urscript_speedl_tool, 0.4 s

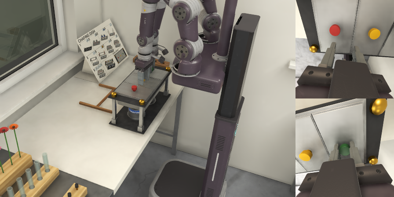R 51 878 1616, 1 100 0, 40 -1 92, 27. L 12 840 1431, 0 100 0, 48 0 88, 46. Base. Camera 1861, 2 55 83, 100 -4 0

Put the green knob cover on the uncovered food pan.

speedl(in_tool([0.000, 0.001, 0.001, 0.00, -0.01, -0.02]), a=5) # right
rq_move(130) # right
speedl(in_tool([0.000, 0.000, 0.000, 0.00, 0.00, 0.00]), a=5) # left
rq_move(130) # left
set_base([0.000, 0.000, 0.000])
